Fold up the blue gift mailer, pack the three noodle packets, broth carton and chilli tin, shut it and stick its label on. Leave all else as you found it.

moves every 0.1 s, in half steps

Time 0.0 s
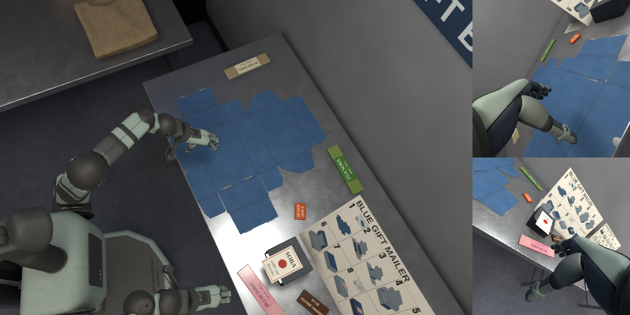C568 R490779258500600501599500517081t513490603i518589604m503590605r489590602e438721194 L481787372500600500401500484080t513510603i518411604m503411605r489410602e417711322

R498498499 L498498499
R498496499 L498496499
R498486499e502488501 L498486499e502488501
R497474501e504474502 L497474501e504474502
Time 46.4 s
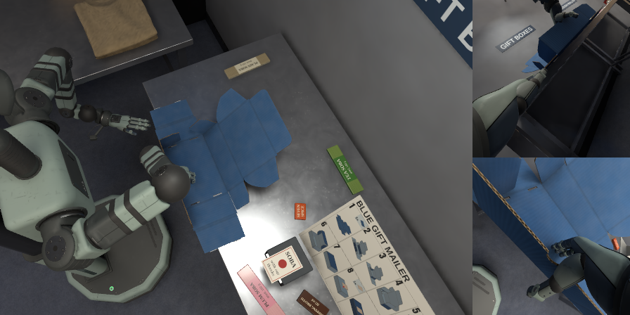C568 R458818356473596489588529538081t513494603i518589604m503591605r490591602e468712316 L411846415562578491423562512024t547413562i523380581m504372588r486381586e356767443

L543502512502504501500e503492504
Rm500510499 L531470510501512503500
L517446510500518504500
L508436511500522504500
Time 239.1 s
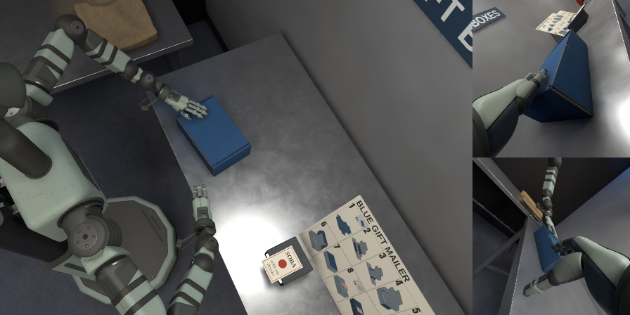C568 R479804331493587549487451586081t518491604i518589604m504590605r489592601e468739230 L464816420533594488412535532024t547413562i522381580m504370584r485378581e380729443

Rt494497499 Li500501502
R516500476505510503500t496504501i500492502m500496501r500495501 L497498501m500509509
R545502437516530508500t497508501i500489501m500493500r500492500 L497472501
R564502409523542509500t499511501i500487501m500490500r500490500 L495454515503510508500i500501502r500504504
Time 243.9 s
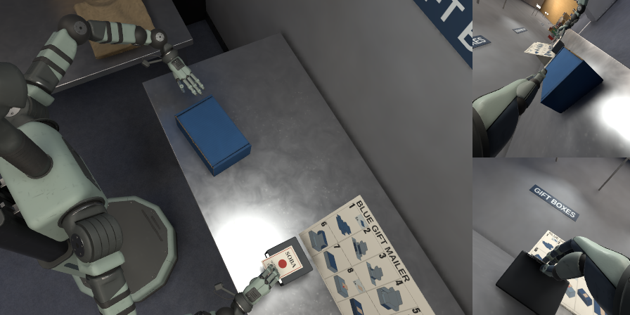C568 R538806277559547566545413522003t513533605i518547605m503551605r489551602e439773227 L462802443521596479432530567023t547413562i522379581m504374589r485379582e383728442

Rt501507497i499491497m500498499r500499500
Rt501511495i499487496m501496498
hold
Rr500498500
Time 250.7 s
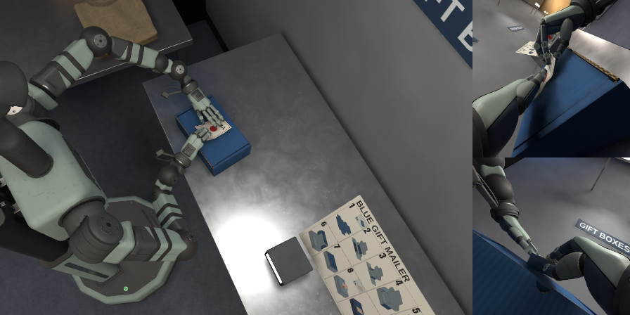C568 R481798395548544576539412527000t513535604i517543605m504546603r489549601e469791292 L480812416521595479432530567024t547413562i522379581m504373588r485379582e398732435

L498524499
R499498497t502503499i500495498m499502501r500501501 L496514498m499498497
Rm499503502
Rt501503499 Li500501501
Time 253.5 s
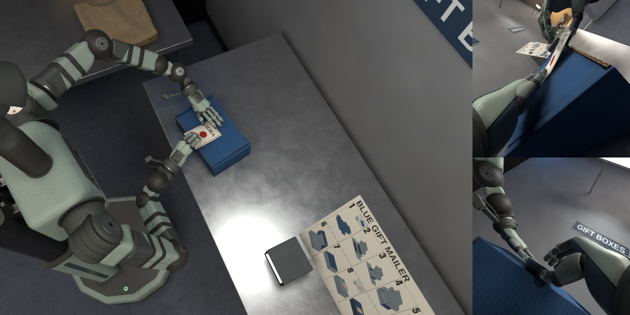C568 R470797387548544576539412527016t512524604i518552605m503553605r489553602e462796285 L480814416523595478433532567026t547413562i523377578m504370585r486378582e398735435

R437508455t501501500e440532454 Li500502503m500503503r499501499
R459532469t501501501e452522466 Lm500503503r499501499
R485560489t501502501e472512489 Lr499501499
R505560504e488506503 Lm500502502r499500498
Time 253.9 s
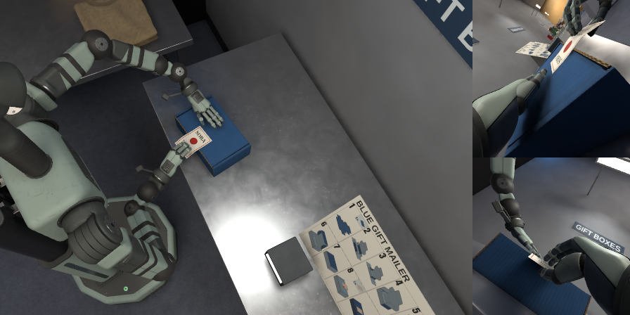C568 R463806382548544575538412527014t513526605i518552605m503553605r489553602e451801278 L480814416523595478433531567025t547413562i523379581m504370585r485378582e399735435

R513542511 Lm500503503r499500497
R518520513 Lr499499497
R522506515 Lr499499496
R517500510 Lr499498496
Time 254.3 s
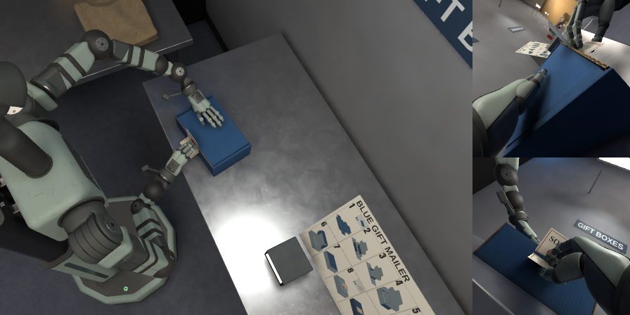C568 R467810385548544576538412527015t513525605i518552605m503553605r489553602e452801280 L481815416522595478432531567026t547413562i522379581m503370584r485377579e399735435

Rt500500499 Li499501501r500502502
Li500501501m501504505r501502504
Rt499502499m500499500 L496504498
Lm501505506
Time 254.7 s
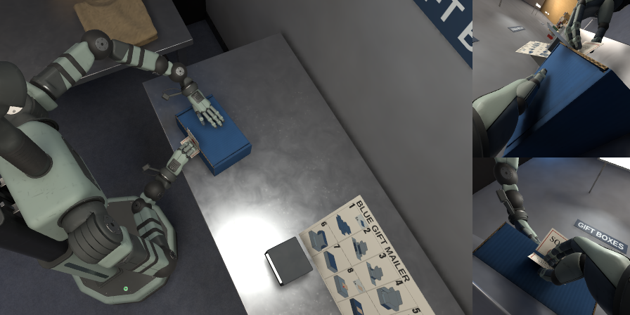C568 R468810385548544576538412527015t514525604i518552605m503553606r489553602e452801281 L481814416522595478432531567026t547413562i522379581m503370584r485378580e399735435

L495504497
L485506490i500501502m502506506
L472506480r500501502
Rt498501500r500501501 L461508475i501502502m503506506
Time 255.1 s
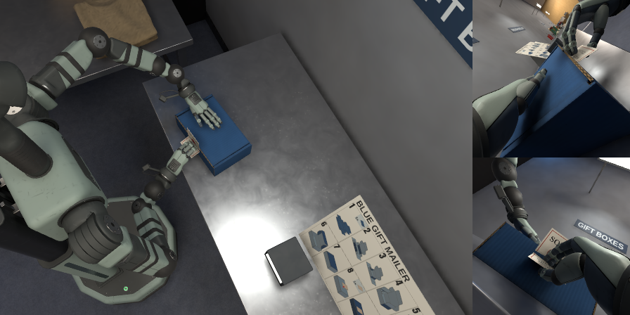C568 R468810385548544576538412527014t513526604i518552605m503553606r489553602e452801281 L477815414523595478432532566025t547413562i522379581m502371584r485377581e397733436

L457508473i501503503m504506507
Rm500500499 L460510472r501501502
Rt499502500 L462510473i501501501r501501501
L458512471503504504500m505506507
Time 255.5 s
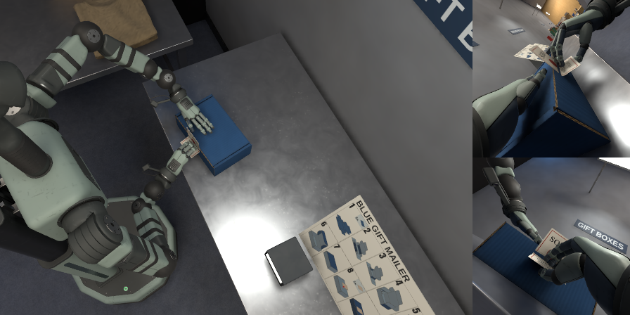C568 R468810385548544576538412527014t513526605i518552605m503553605r489553602e452801281 L470815408523595478432532566025t547413562i522379581m502370585r484378582e393730438

Rm500500501 L459512474i502501501r501502502
Rm500500501 L469512481r502502502
Lm505507507r503501501
Lr503502502
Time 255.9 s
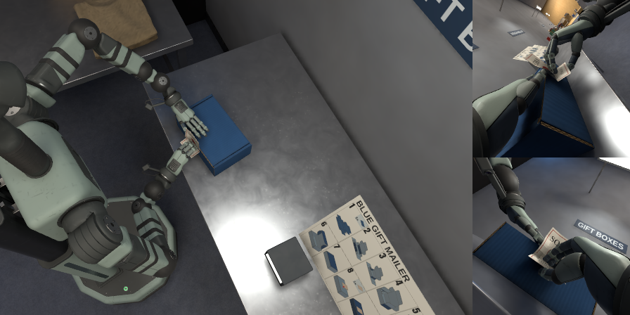C568 R468810385548544576538412527014t512527605i518552605m503553606r489553602e452801281 L467815406524595478432533566025t547413562i523379581m503370585r484378582e391728439

Lr504502502
Rr500502500 Lm505507507r504501500
Rt499500499
Ri500501500 L491510496r504501500
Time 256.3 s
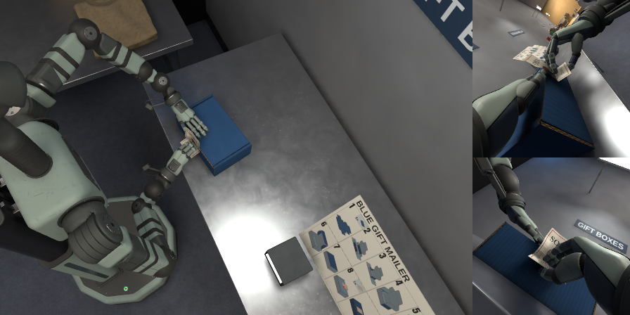C568 R468810385548544576539412527013t512527604i518552605m503553606r490553602e452801281 L467815406524594478432533566025t547413562i523380581m504371585r484378582e391728439

Rt499496499i500504500m500504499r500506501 L491492496i500501501r504501499
Rt499491500i500507500m500508500r500510501 L488468497
R486494487t500486500i500510500m500512500r501512501 L474458517r501499497
R470488470t501481500i500511500m500516500r500518500 L453460542i499499499m499499499r498499499
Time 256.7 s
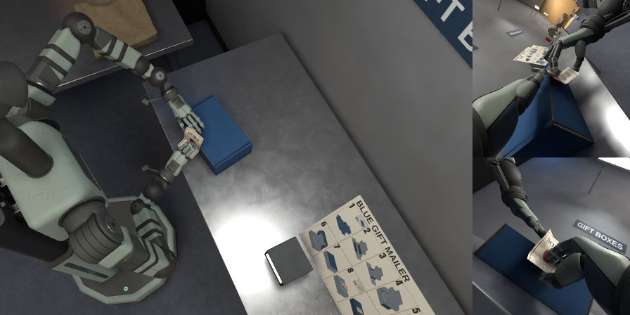C568 R466810383548544576539412527031t512517604i518561605m503562605r490562602e452801280 L462809409522595479432530567021t547413562i523381582m508377592r488379581e388722439

R487482449t501480499i500512500m500514500r500516499 L437468558m497495495r498501502e435476520
R519476433t501482498i500510500m500509500r499510500 L429472566m496495495r498501502
R542474422t501487498m500503500r499503500e536460424 L427474569m497496496r499500500
R551474416t501493499e538450421 L429474570
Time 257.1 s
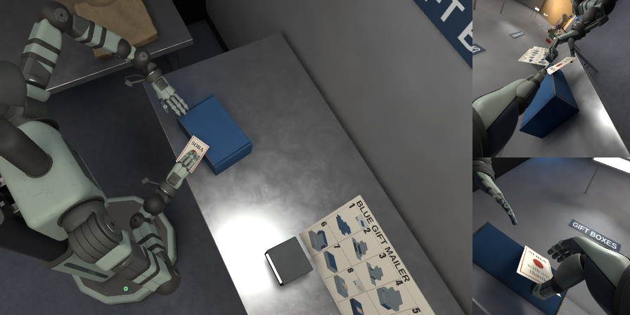C568 R471805368548544576539412527062t513497602i518572605m503572605r489573602e456796267 L447803424522595479432530567024t547413562i522380581m504371586r485379582e373717443

R552476414t500499500r500499500e537444422 L428476567
R550476418t500502501e535438426 L429478566
R550474418t500505501e529430430 L452484544
R549474421t500506501e524428436 L481494516
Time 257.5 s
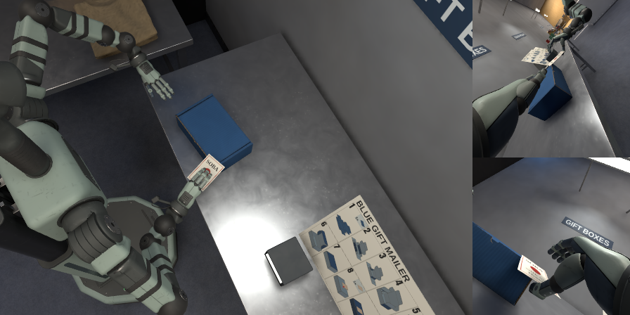C568 R482799350548544576538412527060t513500603i518572605m503572605r489573602e464782250 L435799436522595479432530567025t547413562i522380581m503371585r485379582e360714444

R536484444t500506501 L497500501499500502500
R515494478t500505501
Rt500504500
Rt500504500
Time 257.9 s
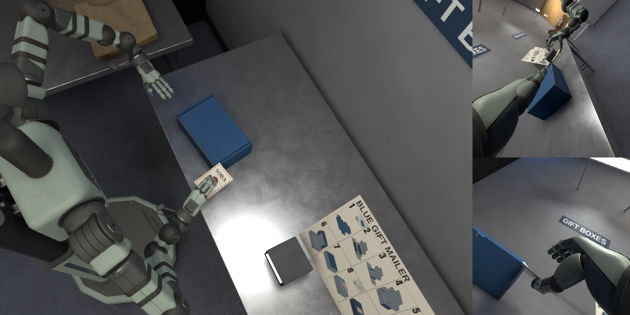C568 R485798345548544576538412527054t513506604i518572605m503572605r489573602e466775245 L435799436521595479432530567025t547413562i522380581m503371585r485379582e360715444

Rt500503500 L498498499
Rt499503500
R499502497 L501498498
L502498496
